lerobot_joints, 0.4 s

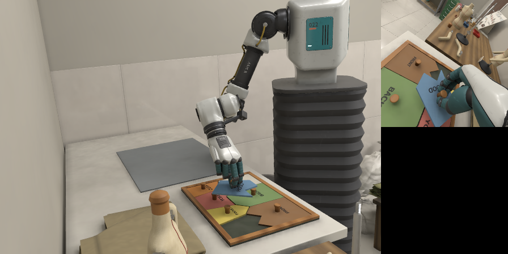R joints 2 25 108 42 -74 -21, 437 -283 86, -2 3 -100, 86 50 0, 7, tips 15 34 124, 24 57 125, 6 56 126, -10 42 60, -22 40 54. Torso joints 434. Base. Camera 1309 -181 483, -94 -23 -25, -22 97 -8
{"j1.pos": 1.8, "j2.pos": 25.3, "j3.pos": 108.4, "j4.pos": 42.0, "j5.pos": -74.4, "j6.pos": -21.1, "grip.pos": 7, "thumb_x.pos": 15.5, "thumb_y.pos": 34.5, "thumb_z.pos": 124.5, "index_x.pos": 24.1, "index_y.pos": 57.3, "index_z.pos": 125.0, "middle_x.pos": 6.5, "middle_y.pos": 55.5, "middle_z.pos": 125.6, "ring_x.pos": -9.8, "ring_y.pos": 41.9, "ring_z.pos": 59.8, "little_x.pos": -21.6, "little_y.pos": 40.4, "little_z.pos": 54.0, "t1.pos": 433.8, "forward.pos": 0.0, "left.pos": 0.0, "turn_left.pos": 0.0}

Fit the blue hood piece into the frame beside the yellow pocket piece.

{"j1.pos": 15.7, "j2.pos": 21.4, "j3.pos": 93.5, "j4.pos": 49.9, "j5.pos": -83.7, "j6.pos": -43.3, "grip.pos": 0, "thumb_x.pos": 15.4, "thumb_y.pos": 39.8, "thumb_z.pos": 123.2, "index_x.pos": 23.4, "index_y.pos": 55.5, "index_z.pos": 124.5, "middle_x.pos": 6.3, "middle_y.pos": 52.5, "middle_z.pos": 124.3, "ring_x.pos": -9.9, "ring_y.pos": 42.0, "ring_z.pos": 59.7, "little_x.pos": -21.3, "little_y.pos": 40.4, "little_z.pos": 53.8, "t1.pos": 433.8, "forward.pos": -0.1, "left.pos": 0.0, "turn_left.pos": 0.0}
